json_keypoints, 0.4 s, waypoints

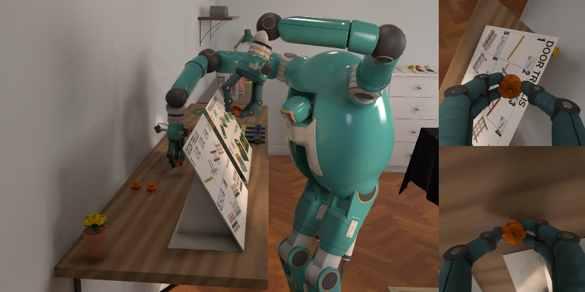R 561 -138 53, 3 0 -100, -68 -74 -2, 21, tips 0 -19 144, 12 20 146, -12 19 145. L 556 329 334, 45 7 -89, 89 -8 44, 21, tips 0 20 145, 12 -19 146, -12 -19 146. Base. Camera 1118 1451 582, -40 -88 -27, -91 42 1
{"right": {"points": [557.7, -137.2, 173.1, 574.8, -122.6, 53.4, 547.1, -152.7, 52.8], "thumb": [0.0, -18.6, 144.2], "index": [11.5, 19.6, 145.8], "middle": [-11.5, 19.3, 145.3]}, "left": {"points": [502.4, 320.3, 440.8, 574.4, 327.6, 342.9, 537.3, 330.9, 324.6], "thumb": [0.0, 19.7, 145.2], "index": [11.5, -19.2, 145.9], "middle": [-11.5, -18.6, 145.8]}, "base": [0.0, 0.0, 0.000]}

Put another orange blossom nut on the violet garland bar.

{"right": {"points": [533.0, -141.3, 270.5, 565.8, -125.4, 155.4, 556.7, -149.9, 152.5], "thumb": [0.0, -2.6, 138.2], "index": [11.5, 5.6, 140.8], "middle": [-11.5, 7.4, 141.4]}, "left": {"points": [502.1, 320.1, 441.3, 567.3, 328.0, 339.9, 543.5, 330.2, 328.3], "thumb": [0.0, 9.6, 142.1], "index": [11.5, -11.4, 143.1], "middle": [-11.5, -11.6, 144.0]}, "base": [-0.1, 0.0, 0.000]}
